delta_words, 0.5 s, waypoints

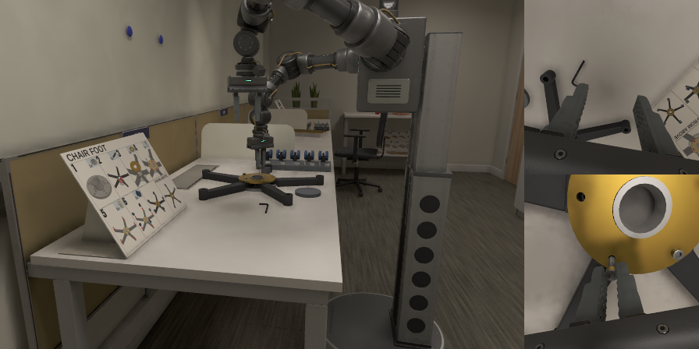R -7 344 1616, 0 100 0, -86 0 -52, 12. L -44 97 1128, 0 100 0, -97 0 -23, 50. Base. Camera 429, 0 24 97, 100 0 0

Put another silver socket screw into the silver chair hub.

R down 29 tipaway 0 close 12 L right 0 B500500500
